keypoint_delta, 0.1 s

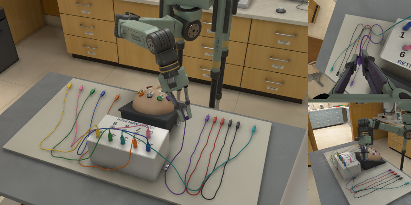R 90 707 836, 32 87 -38, -94 33 -3, 11. Base. Camera 896, -1 62 79, 100 2 0

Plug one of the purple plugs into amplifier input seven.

R460483489501476462521468457 B500500500
